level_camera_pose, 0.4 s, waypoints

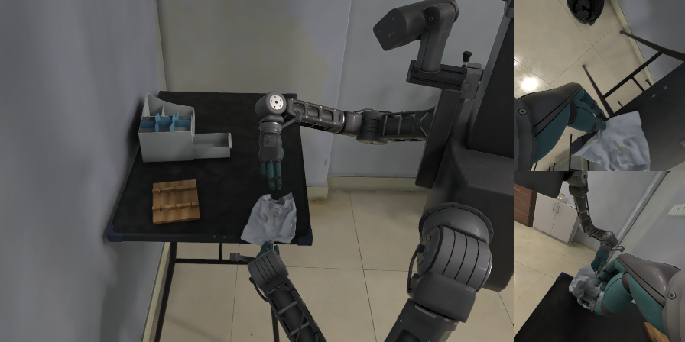R 70 852 1052, 9 97 -24, -14 -23 -96, 28, tips 15 25 124, 24 68 125, 6 69 126, -10 40 66. L 40 948 884, 10 10 99, 1 -99 10, 0, tips 16 -43 125, 22 -54 127, 4 -44 123, -12 -47 122. Base. Camera 1737, 1 61 79, 100 -2 0
R517713513509597476486477404028t500500500i500500500m500500500r500500500 L510737471510510599501401510000t500500500i500500500m500500500r500500500 B500500500

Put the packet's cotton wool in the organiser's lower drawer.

R518715513506600494488495401050t500489500i500511500m500511500 Lt506455471i496530485m501509494
